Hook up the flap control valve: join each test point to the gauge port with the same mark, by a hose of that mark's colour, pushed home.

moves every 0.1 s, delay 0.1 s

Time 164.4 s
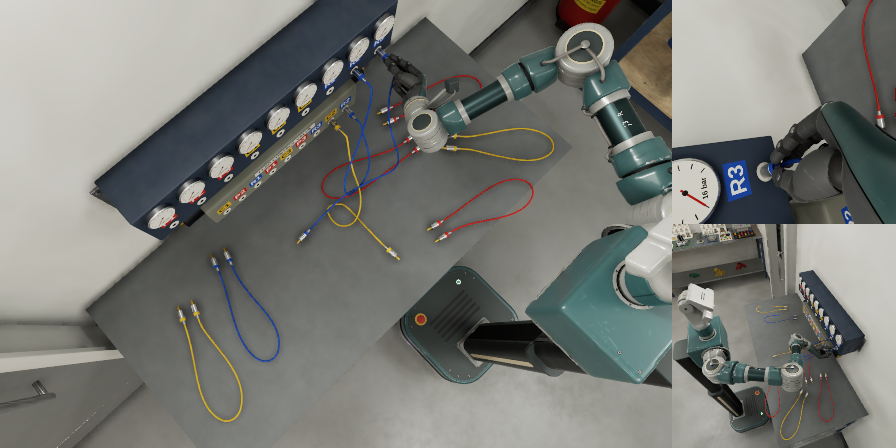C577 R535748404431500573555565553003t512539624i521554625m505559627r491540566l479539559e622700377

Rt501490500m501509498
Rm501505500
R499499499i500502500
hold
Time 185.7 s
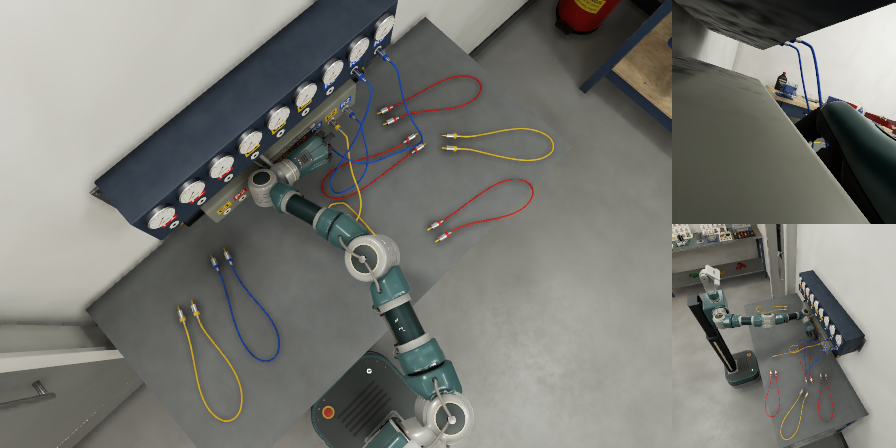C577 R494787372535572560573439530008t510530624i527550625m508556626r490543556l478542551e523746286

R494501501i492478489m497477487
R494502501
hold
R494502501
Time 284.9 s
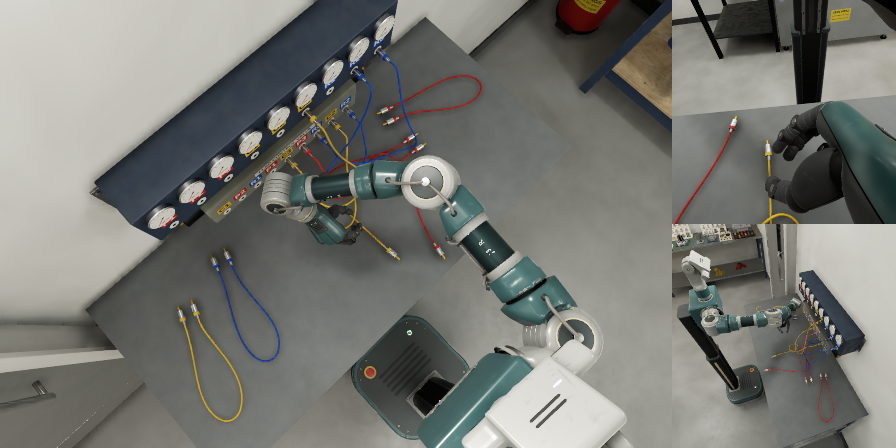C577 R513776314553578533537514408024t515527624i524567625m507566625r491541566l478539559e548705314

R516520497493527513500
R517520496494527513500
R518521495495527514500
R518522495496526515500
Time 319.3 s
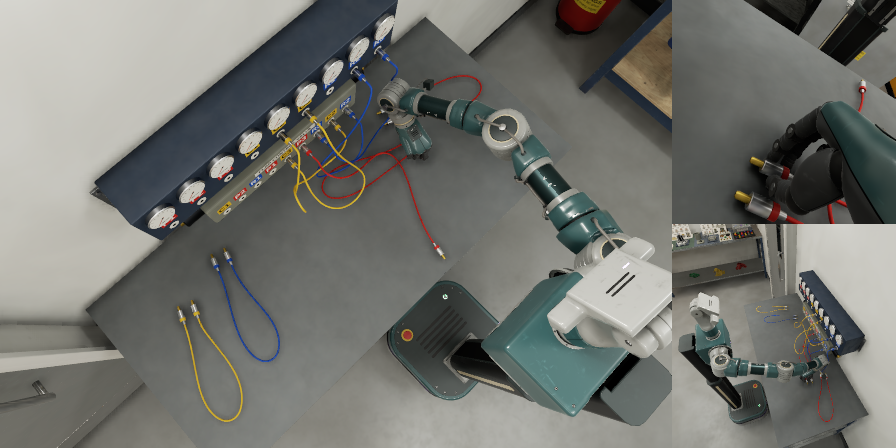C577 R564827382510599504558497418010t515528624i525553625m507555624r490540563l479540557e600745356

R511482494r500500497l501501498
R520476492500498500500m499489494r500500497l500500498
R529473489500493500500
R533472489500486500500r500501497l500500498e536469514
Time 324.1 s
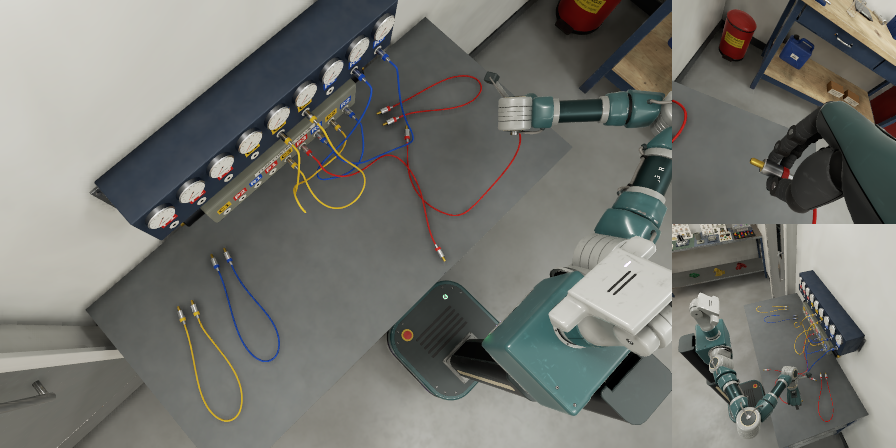C577 R620786389495599509584499554010t514528624i523553626m506555625r490543556l478542550e679717354

R525491534500509500500e510509495
R523492530500508500500t502521492
R518494523501506500500t502524492i498488495m499490495
R513495517501504500500
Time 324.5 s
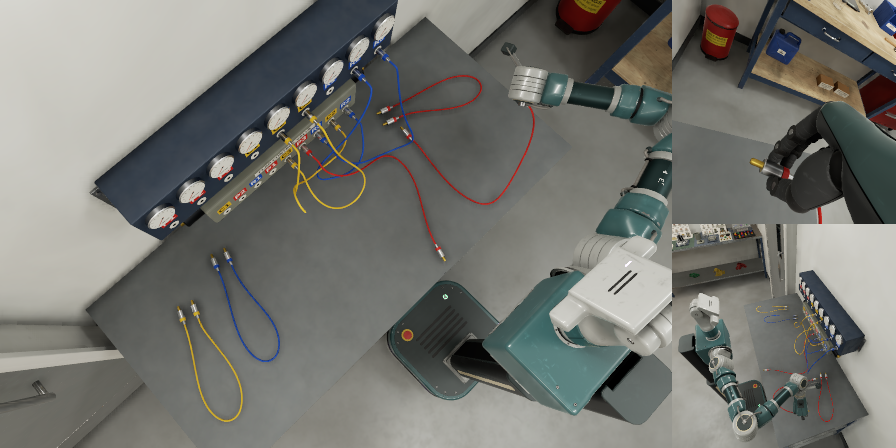C577 R630783403496600509590500543010t514529624i523553626m506555625r490543556l478542550e683720352

R506497508
hold
hold
R500499498
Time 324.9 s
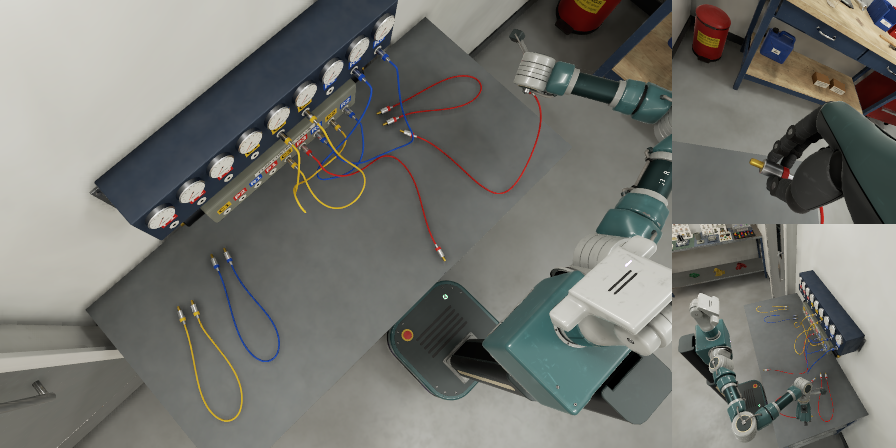C577 R633782408496599509592500540010t514529624i524553626m506555625r490543556l478542550e683720352

hold
R497495495501499499500
R490488489502498497500
R480480481503496494500
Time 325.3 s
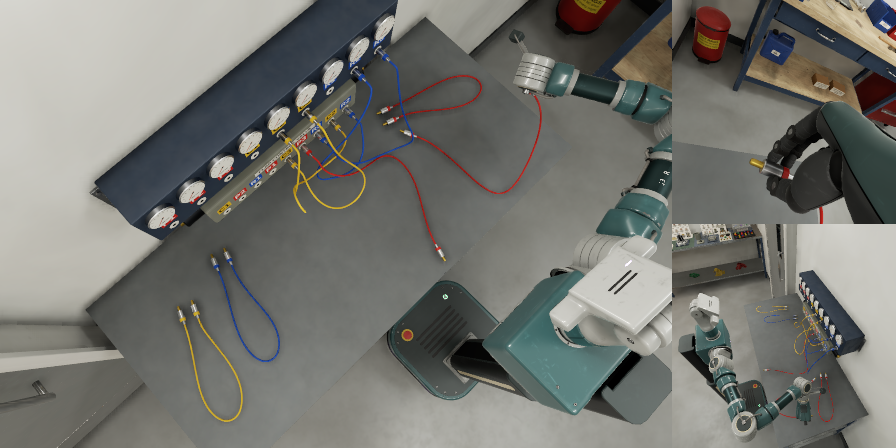C577 R633781407497599510591499541010t514529624i524553626m506555625r490543556l478542550e683720352

R472474474505494491500t503524492
R466473469507493488500
R464475467508492487500t504527490i496487494m499488493e465472514
R465480467508491486500t504528489e455458512
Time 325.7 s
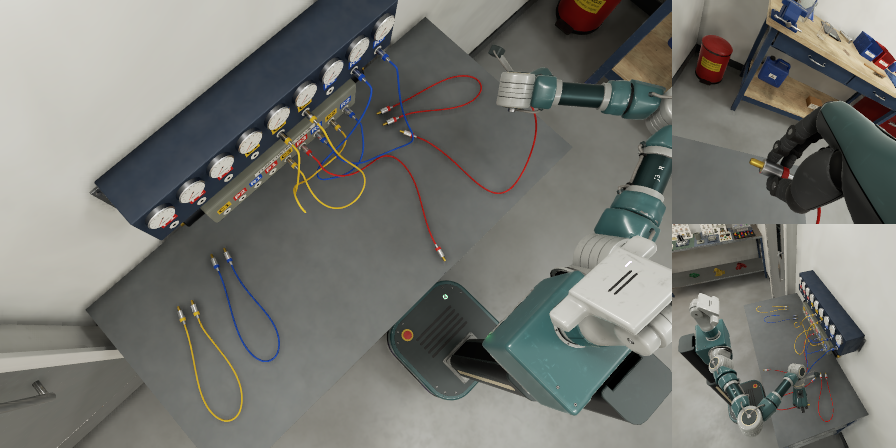C577 R622771397509598518587484547010t514529624i524553626m506555625r490543556l478542550e676716356

R466481469509491487500e449448507
R467484468509491487500i498485494e441449502
R465485466510491487500e432451497
R465487466509492488500e431460493
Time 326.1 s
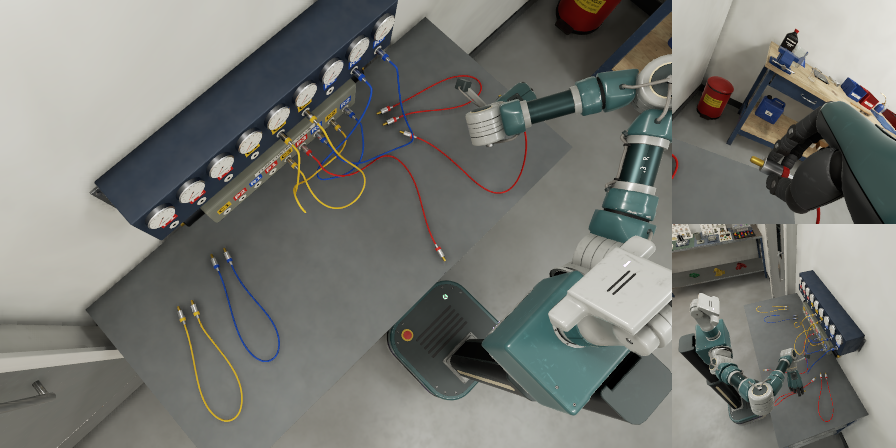C577 R609764386523592532575462554010t515529624i525553626m506555625r490543556l478542550e656698359

R466488468508493491500e436469489
R472491473505495493500e448478488
R479493479504497496500e461485488
R487496486502499498500e476492492
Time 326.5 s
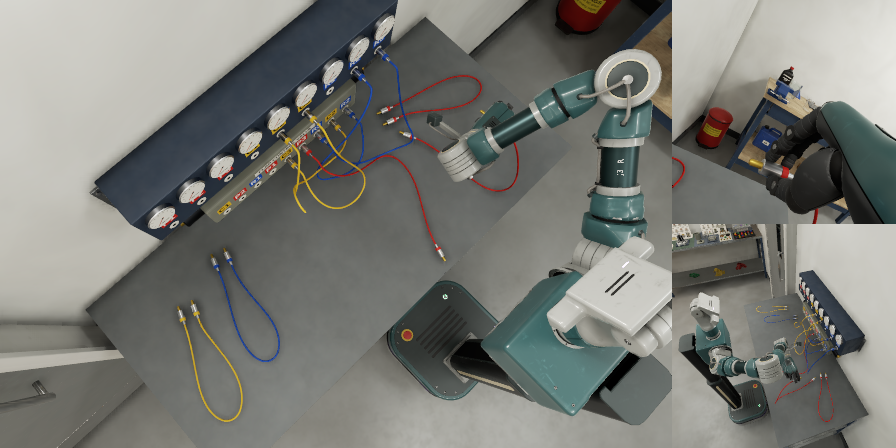C577 R597760374531584544565448556010t515529624i527552626m506555625r490543556l478542550e630684355

R494498493
hold
hold
hold
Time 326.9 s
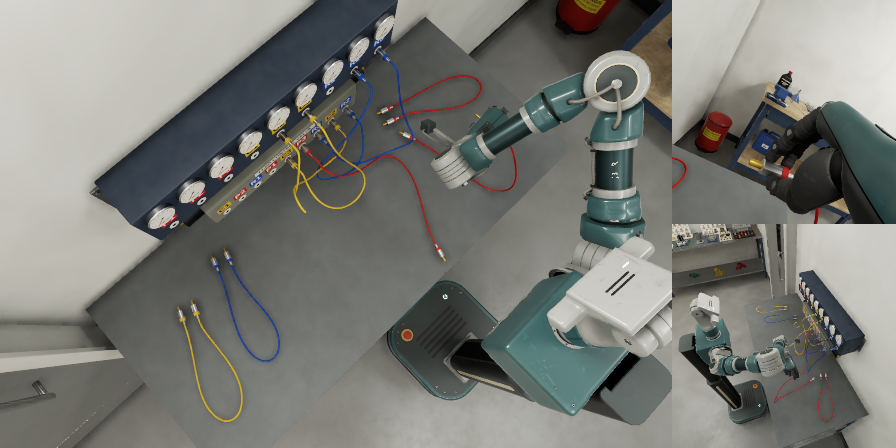C577 R594759372531584545564446555010t515529624i527552626m506555625r490543556l478542550e624682353

hold
hold
B500504500
B500512500
B500522500
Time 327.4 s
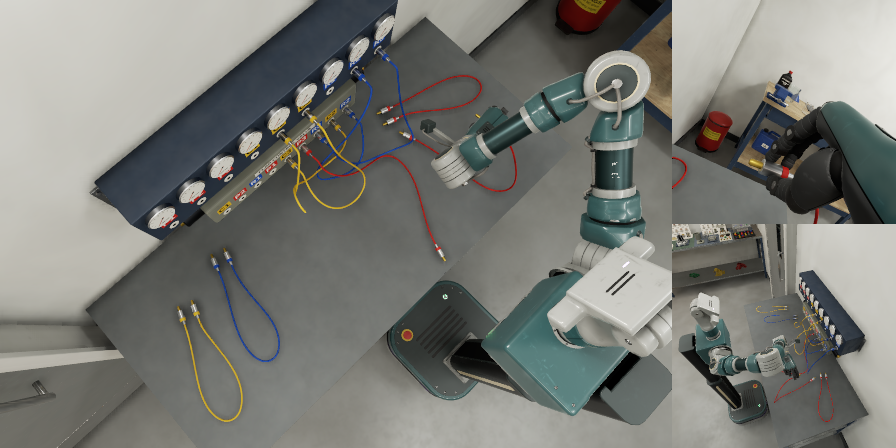C577 R594759372531584545564447555010t515529624i527552626m506555625r490543556l478542550e623682353

B500531500
Rt504528489i493486493 B500538501
B500546501
B501553500
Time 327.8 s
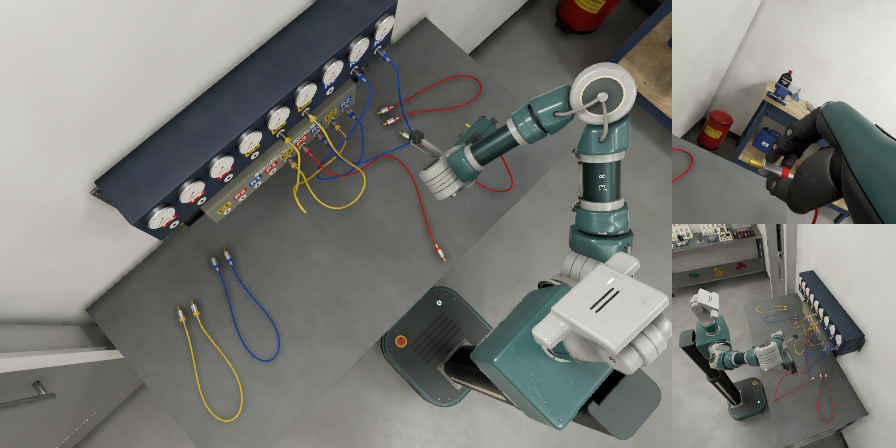C577 R586759365531584545564446555010t515529624i525552626m506555624r490543556l478542550e615682345

B501559500
B501564500
B500568501
B500572500
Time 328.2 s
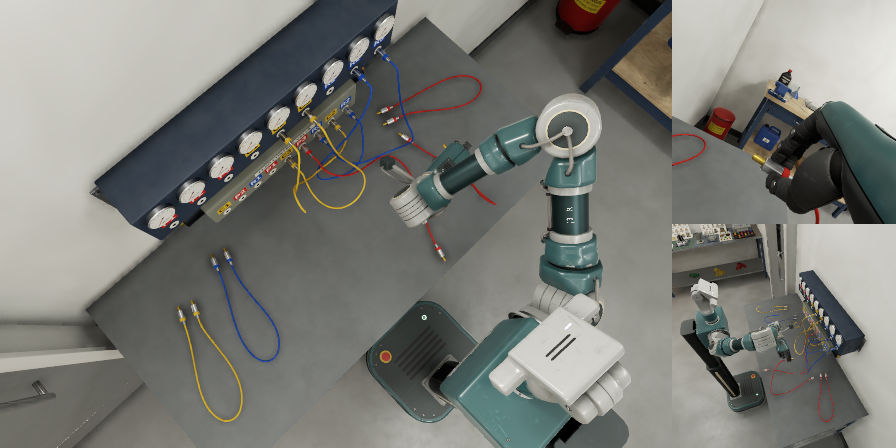C577 R569759349531584545564446555010t516529624i520555626m505554624r490543556l478542550e598682330

B500574500
Rt502527490m500490495 B501576500
B501576501
B501575501
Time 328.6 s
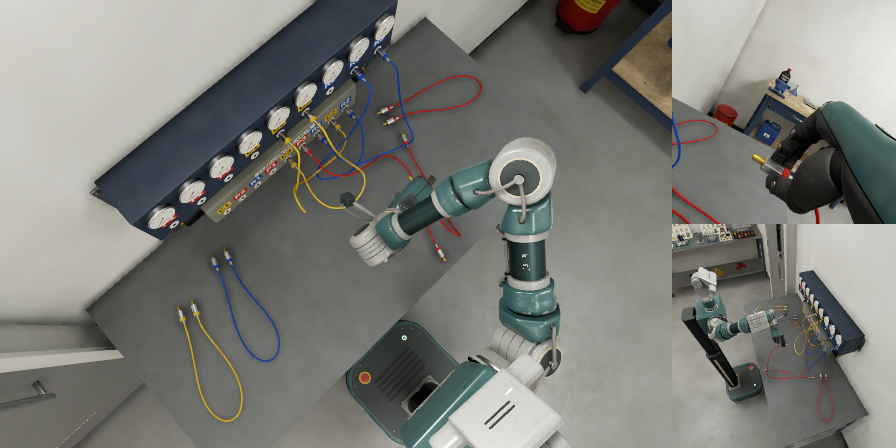C577 R548759329531584545564446555010t516529624i520555626m506554624r490543556l478542550e577682310

B500573501
Rt501527490 B500570500
B500566500
B500560500
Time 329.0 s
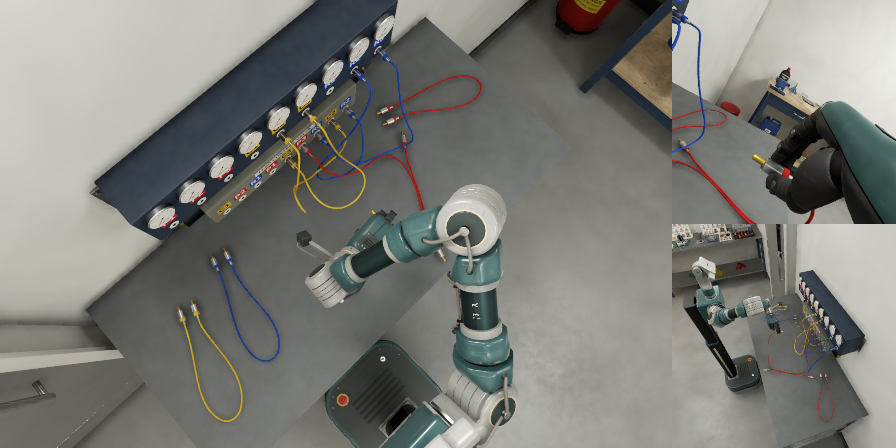C577 R526759308531584545564446555010t515529624i520554626m506554624r490543556l478542550e556682289

B500554501
B500548500
B501541500
Rt501527490 B500533500
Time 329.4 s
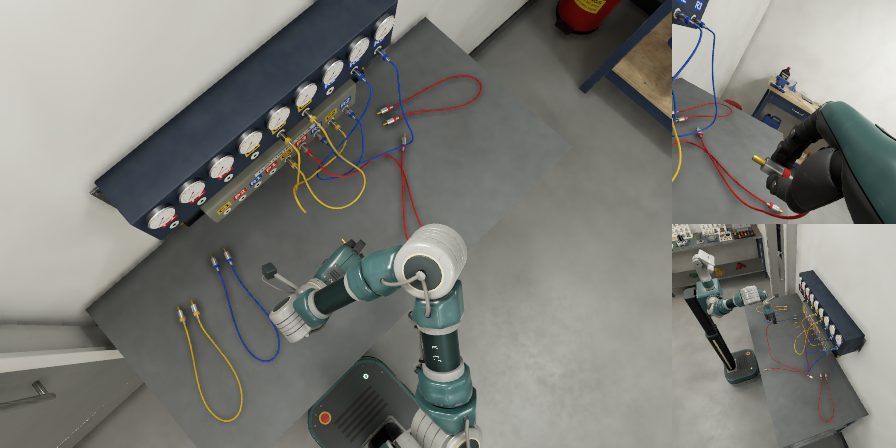C577 R510759293531584545564446556010t515529624i520554626m506554624r490543556l478542550e540682274

B500524501
B500515500
hold
hold
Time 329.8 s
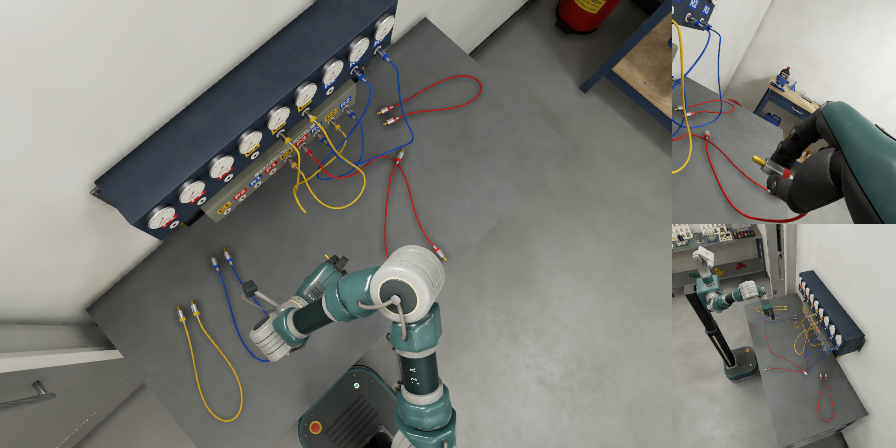C577 R502759285531584545564446556010t514529624i520554626m506554624r490543556l478542550e532682266

hold
hold
Rt500527490i500484493m499489494
hold
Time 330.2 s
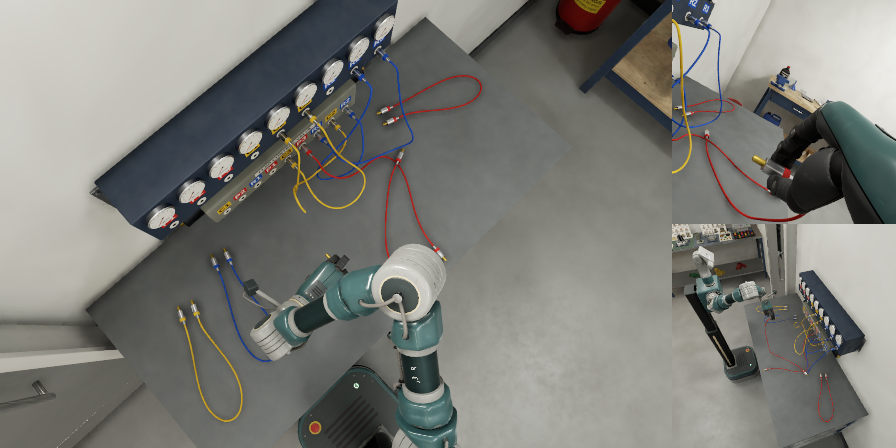C577 R503760286531584545564447556010t514529624i520554626m506554624r490543556l478542550e532682266

hold
Rt502527490i499486494
hold
Ri499488495m499487493
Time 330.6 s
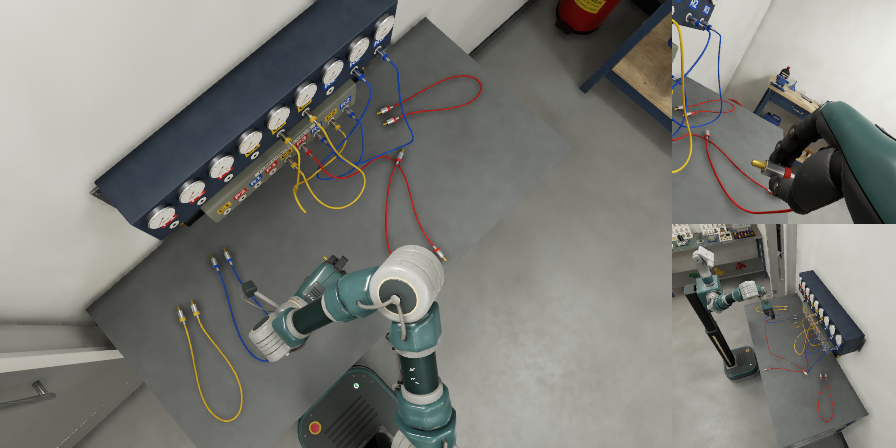C577 R502759285531584545564446556010t512529624i522553625m507555625r490543556l478542550e532682266

hold
hold
Rt504527490i498490496m496486492
R500500498
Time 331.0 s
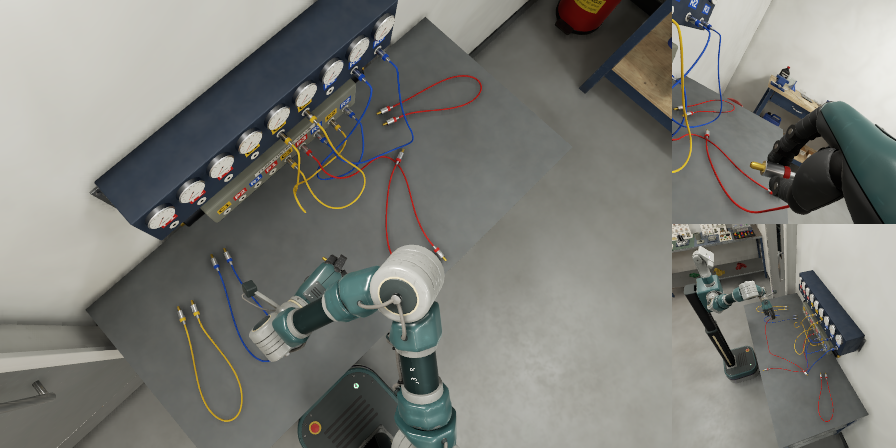C577 R502759285531584545564446556009t511529624i524552625m509555625r490543556l478542550e532682266

R500505498t506527490i497491496e501506500
R500513498m501487494e501515500
R500522499i497489495m503489494e500523501
R500527499i497487495e498526502
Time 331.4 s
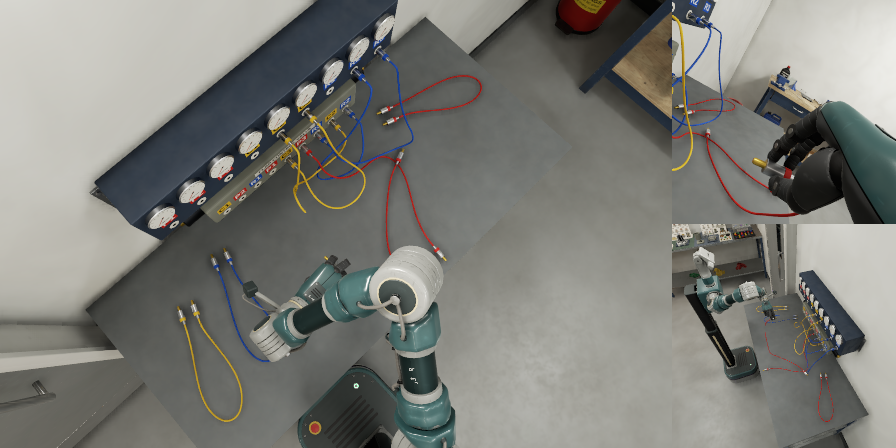C577 R502762285531584545564446556010t513529624i524554626m503554624r490543556l478542550e531684266

R500527498e498526502
R500524498i496488495m499487493e500524501
R500521498e501523500
R500521498e501523500
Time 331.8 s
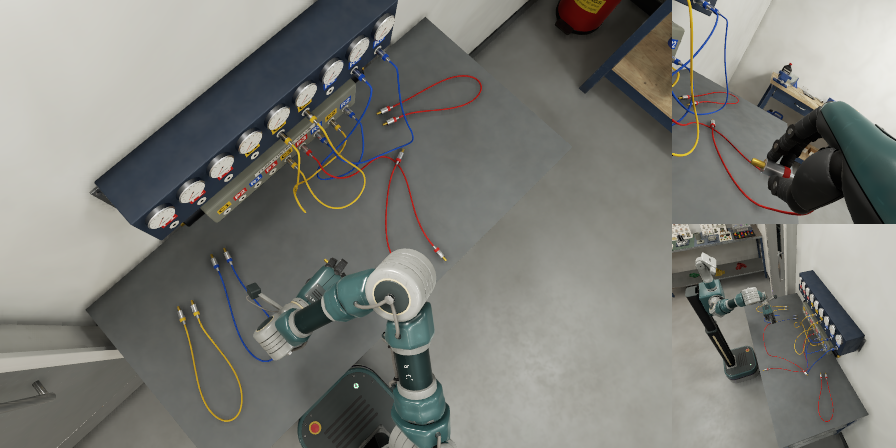C577 R502773285531584545564446556010t513529624i525553626m507555624r490543556l478542550e531694267

R500520498e502522500
R500515498e504519499
R500507499t506527490m498486493
hold
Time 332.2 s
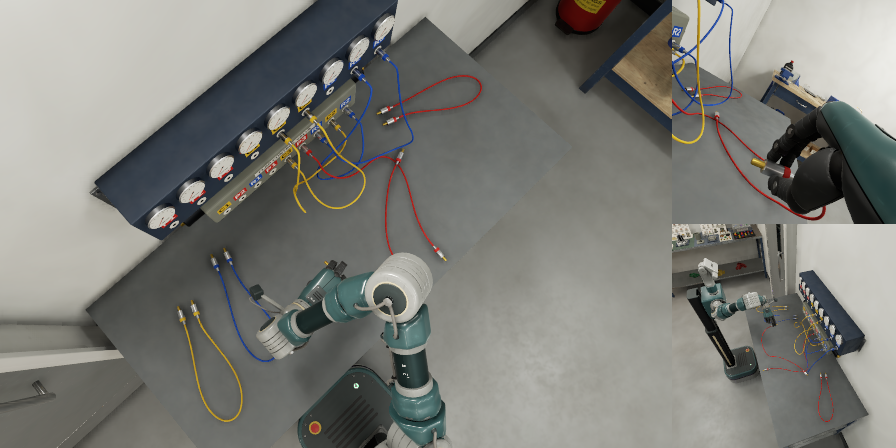C577 R502781285531584545564446556010t513529624i525553626m507555624r490543556l478542550e531703266

hold
Rm496486492
hold
hold
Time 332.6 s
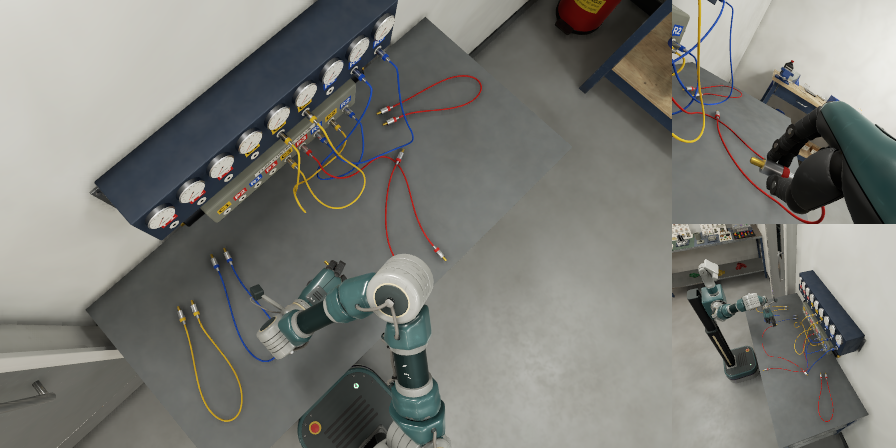C577 R502781285531584545564446556010t515529624i525553626m509554624r490543556l478542550e532703266

R490501504
R480503512t506528490m496486492
R467505521
R461506527
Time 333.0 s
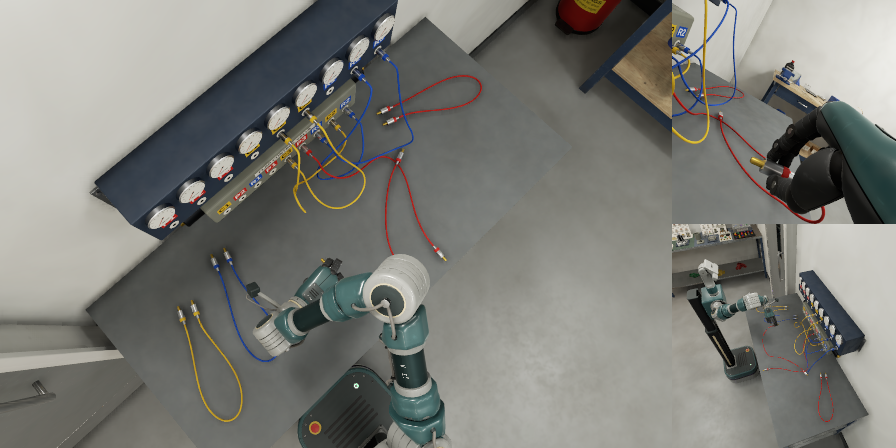C577 R499782288531584545564446556010t515529624i525553626m509554624r490543556l478542550e529704266

R458507531
R459507533
R462507536
R467507539
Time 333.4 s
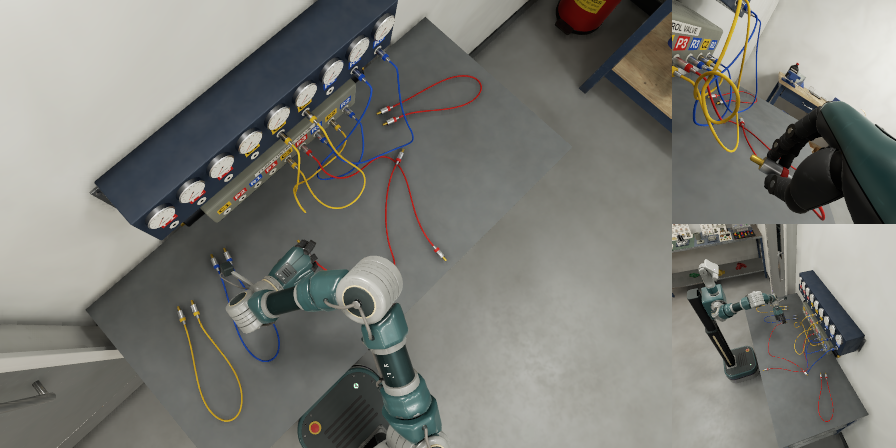C577 R483785300532584545564446555010t517529624i525554626m509553624r490543556l478542550e517710266

R477507544
R487506547
R501504545e504521510
R513502538e517519514
